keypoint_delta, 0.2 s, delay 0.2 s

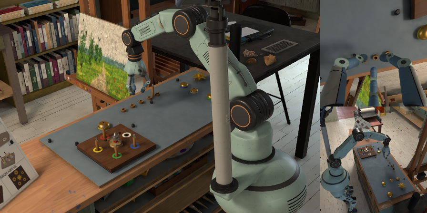R -135 856 1678, -1 100 1, -100 -1 7, 34, tips 0 -25 147, 22 13 146, -22 13 147. Base. Camera 1877, -2 49 87, 100 3 0

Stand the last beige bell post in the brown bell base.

R547501590500501502500501502t500500500i501500500m499500500
